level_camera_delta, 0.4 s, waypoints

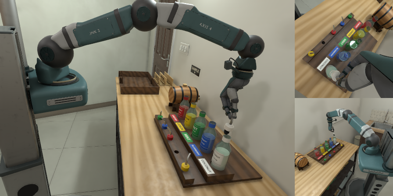R 329 273 541, 9 80 -59, -12 60 79, 0, tips 15 39 125, 17 56 125, 6 45 62. Base. Camera 540, 3 39 92, 100 -8 0

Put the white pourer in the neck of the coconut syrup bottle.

R503506492500501500500t502510497i501490496m500500500 B500500500
